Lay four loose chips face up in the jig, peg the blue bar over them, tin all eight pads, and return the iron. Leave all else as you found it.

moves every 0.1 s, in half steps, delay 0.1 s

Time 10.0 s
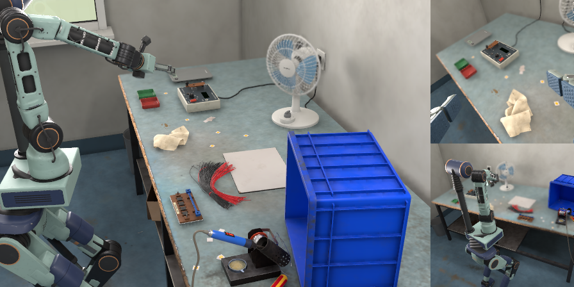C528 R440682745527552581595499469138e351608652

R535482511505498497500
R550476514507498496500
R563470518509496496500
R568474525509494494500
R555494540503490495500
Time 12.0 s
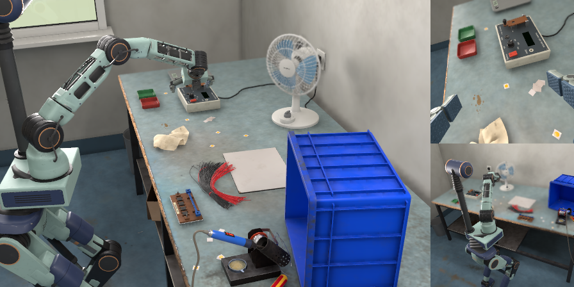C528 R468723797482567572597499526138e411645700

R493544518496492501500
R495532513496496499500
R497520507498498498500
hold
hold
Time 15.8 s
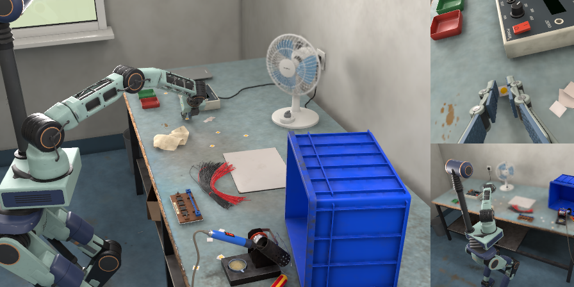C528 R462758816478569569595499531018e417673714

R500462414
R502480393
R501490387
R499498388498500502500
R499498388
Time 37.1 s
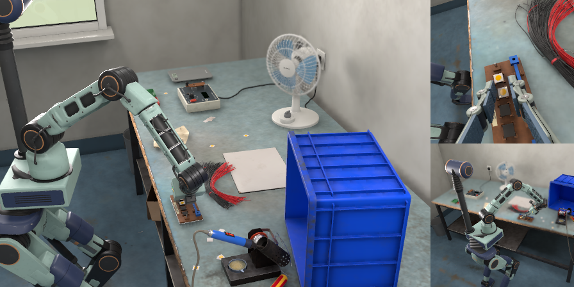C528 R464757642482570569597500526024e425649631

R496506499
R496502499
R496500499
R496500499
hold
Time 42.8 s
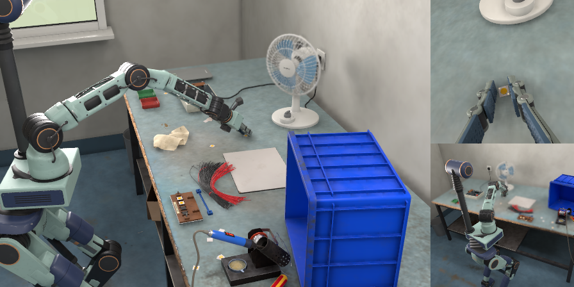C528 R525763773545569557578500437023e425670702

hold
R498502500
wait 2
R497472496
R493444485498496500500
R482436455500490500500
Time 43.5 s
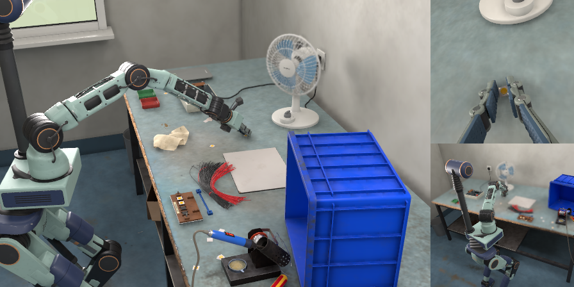C528 R525762773545569557578500437017e425668701

R470460423500486500500e494430444
R464478405500484500500e498436433
R459490402500480500500
R458496398500480502500
R458498398498480502500
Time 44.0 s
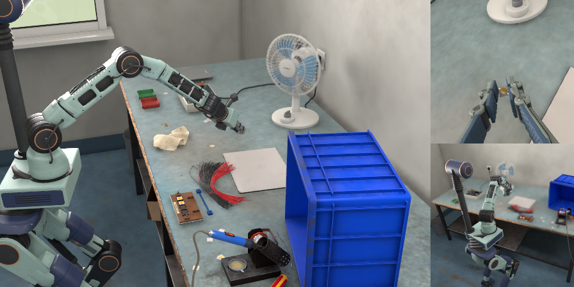C528 R517752754539569562585499448017e423651686

R459498400498478500500
R458498398500478500500
R458498396500480502500
R458498396498480502500
R458498396498478500500
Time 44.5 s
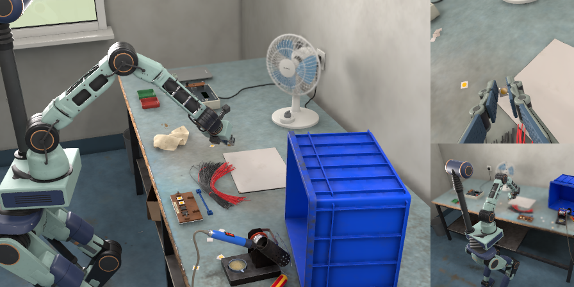C528 R504751724525569568594500465017e422641667

R458498396500478500500
R458498398500478502500e500494459
R458498398498478502500
R459498400498480500500
R458498396500480500500
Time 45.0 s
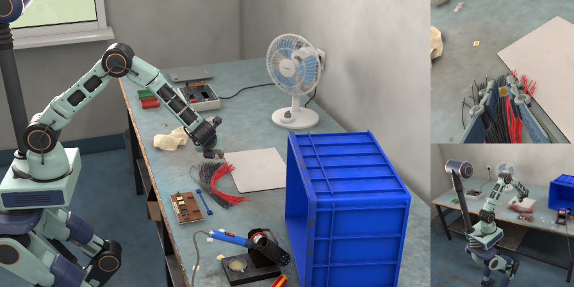C528 R493750699513569571598499482017e422639657

R458498396500478502500
R460498396498478502500
R458498398498480500500
R458498396500480500500
R458498398500480502500
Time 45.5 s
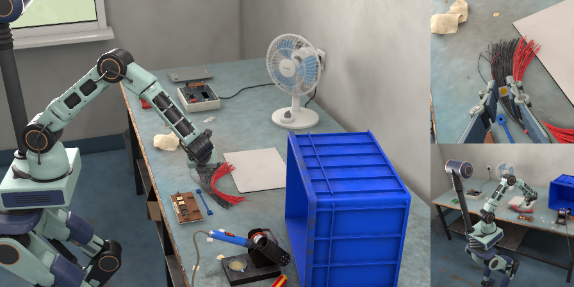C528 R482749672500569572600499500017e422640645

R458498398500480502500
R457498401500480500500
R459500402498480500500
R464506414498482500500
R471516428500486500500e513528473
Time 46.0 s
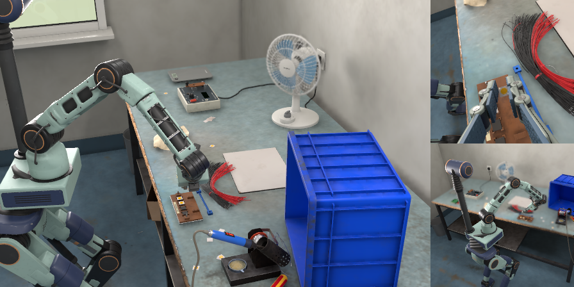C528 R469748642486569571598499520017e422645631

R483526457500490502500e515530483
R492532483e514526489
R497522496
hold
R502500500
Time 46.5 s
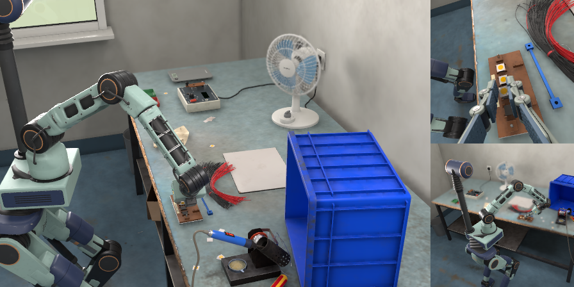C528 R465754634481569570597500526017e425650628

hold
hold
hold
R501510504500502500500
R499522506
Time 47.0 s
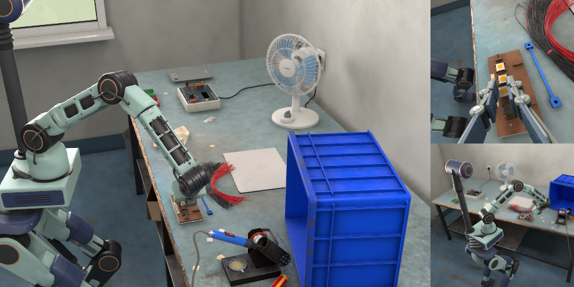C528 R466754634482569570597500526017e425650628

R499522504500502500500
R500514502
R500508500
hold
hold
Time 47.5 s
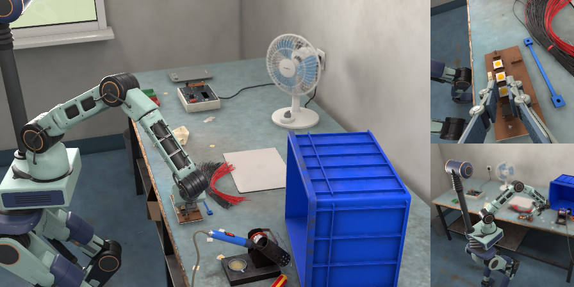C528 R466758635482569570597500524017e426652628

R500500500
hold
hold
hold
R500500500500500500507
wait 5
R500486500
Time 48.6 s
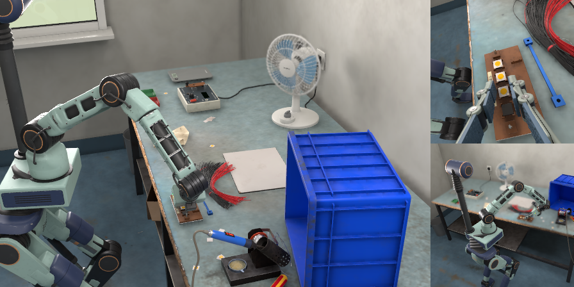C528 R466758635482569570597500524024e426652628

R500472502500500500520
R501460514500502500500
R505456532500506500500
R511470563500510500500
R516492589500516500500
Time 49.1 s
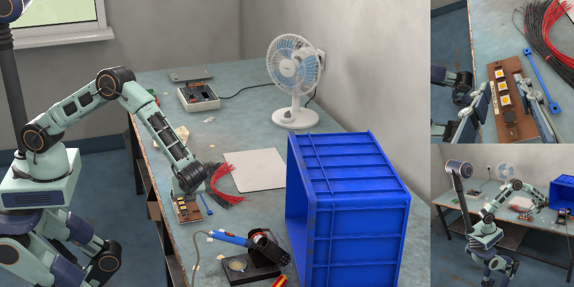C528 R466750640485569570598500521044e422644632

R519504602500518500500
R519504602500518500500
R519504600502520500500
R519504602502520500500
R519504602500520500500
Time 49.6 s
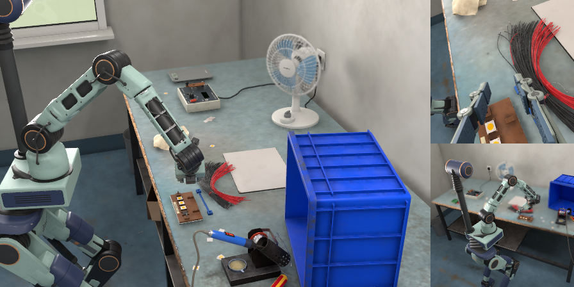C528 R471750665496569572600500506044e419638641

R517506603500518500500
R517504601500518498500e489484547
R517504603500520498500
R519504602500520500500
R519504600500520500500
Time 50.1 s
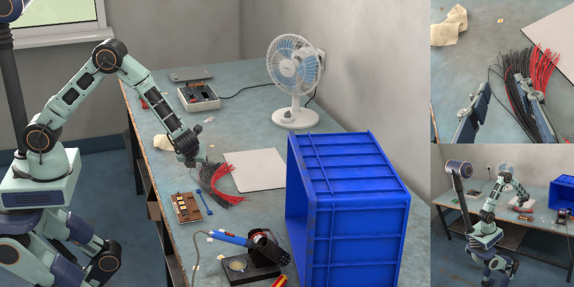C528 R476752693509569571599500488044e417634654

R519506602500520500500
R517504603502518500500
R517504603502518498500
R517504603500520498500
R518504598500520500500
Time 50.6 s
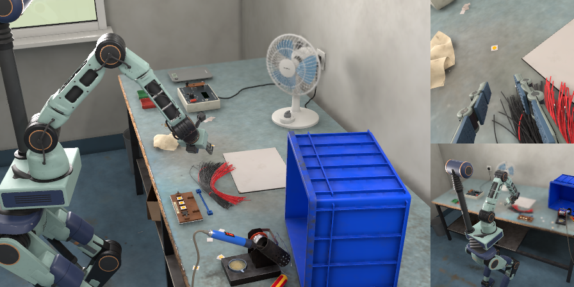C528 R481753721521569569596500471044e416634664

R519504590500516500500
R512504569500512498500
R508500547502510498500
R504498522
hold
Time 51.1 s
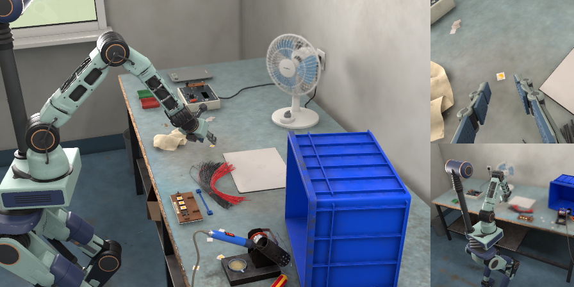C528 R485754742530569565591500458044e416636674

R502500500
hold
hold
hold
R509514523498500500479e508516521
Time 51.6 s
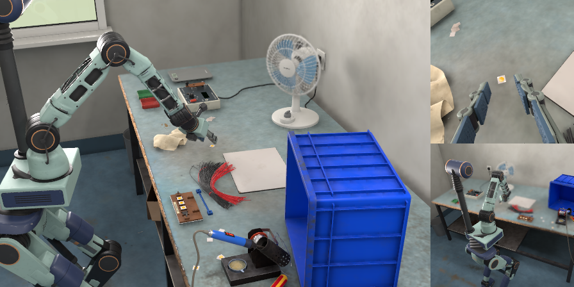C528 R485754743531569565591500458044e416636674

R516530546e519532533
R517534550e521534530
R513524534
R506518519
R504518507
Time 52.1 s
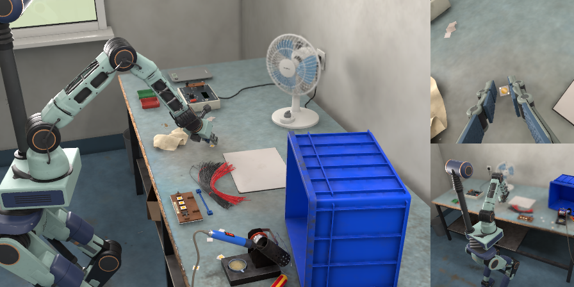C528 R489761752530570565591500458023e420642680

R500516500
R500510500
R500506500
hold
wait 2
R500504500500500500490
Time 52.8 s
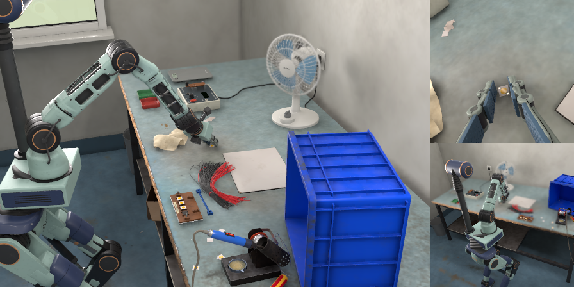C528 R489763752531569565591500458023e421645681

R500504500500500500490
R500504500498500500490
hold
hold
hold
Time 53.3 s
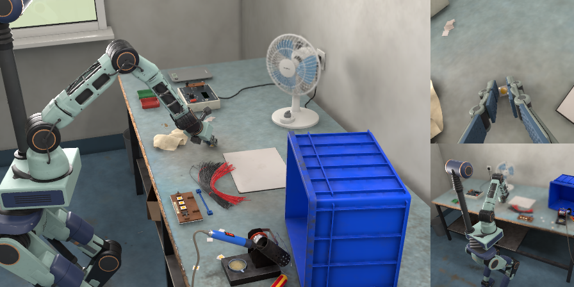C528 R489763752531570565591500458017e421645681

R501474494500498500507
R499446484
R490440453500494500500
R486458421500488500500
R485476401500482502500
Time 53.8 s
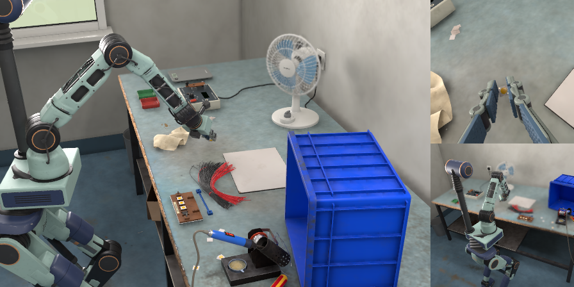C528 R488754746529570566592499461017e417638677

R484490393500482502500
R481496392500482502500
R481496390500482500500
R481498392498482500500
R481498392498482502500
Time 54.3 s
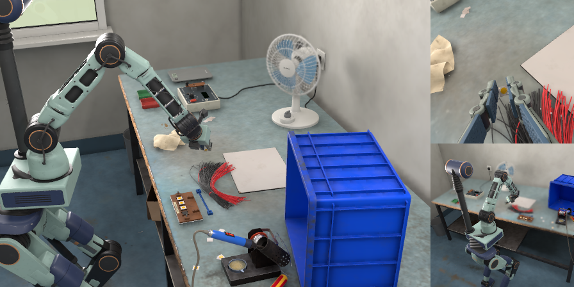C528 R483751717518569570597499475017e415633663

R483496391500482502500e507504464
R483496391500482500500
R482498393500480500500
R483498391500480500500
R483498391500482502500
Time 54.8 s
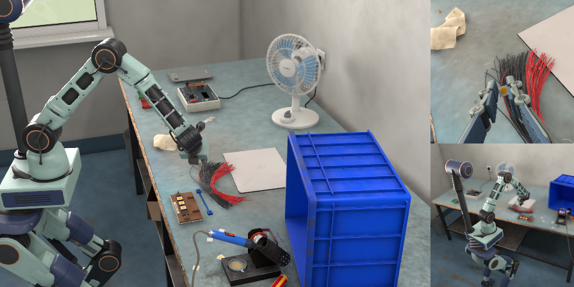C528 R478749688506570572600499492017e417634652

R482496393498482502500
R482496393498482500500
R482496393500484500500
R482496393500484500500
R482496393500482500500
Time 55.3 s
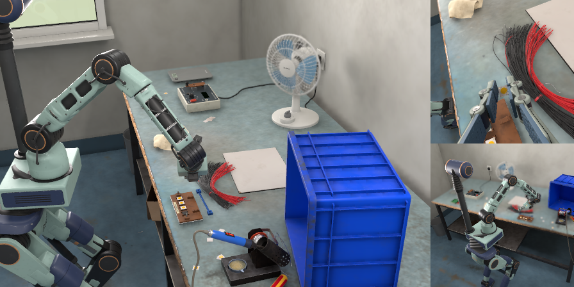C528 R473748659495570572600500508017e419638640

R482496393500482500500
R482498395500484502500
R485506409500486502500
R489514427500488500500
R493526457498492500500
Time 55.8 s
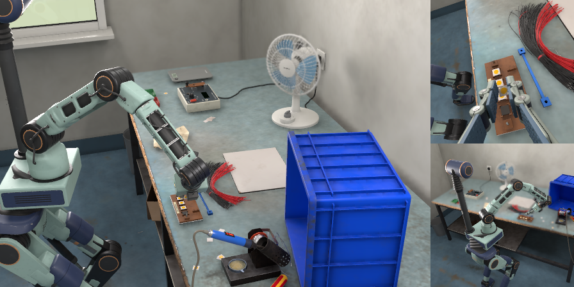C528 R468748630483569570597500523017e423649625

R498532480
R499522496
R500508500500500498500
hold
hold
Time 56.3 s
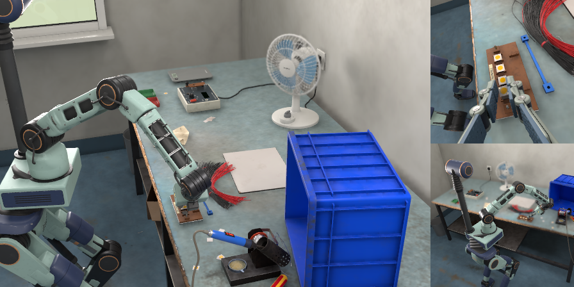C528 R468753628482570569597500525017e424652623

R500510500
R500518500500502500500
R500518502
R500514502500502500500
R500512502
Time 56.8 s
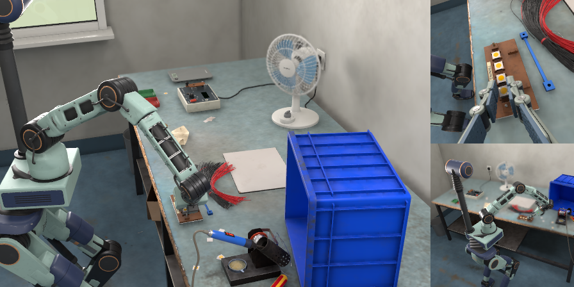C528 R468756628483570570597500524017e425654623

R500512500
R500508500
R500504500
hold
hold
hold
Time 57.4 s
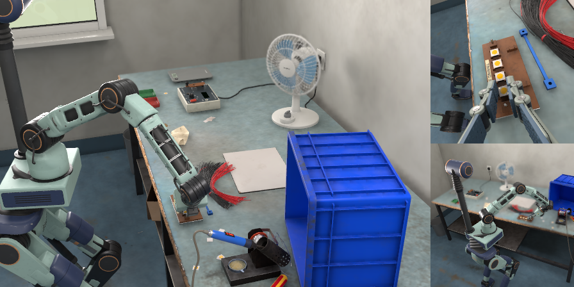C528 R468758628483570570597500523017e426655623

R500496500e504500507
R500494500
R498496500
R495500497
R498504498
R500506500
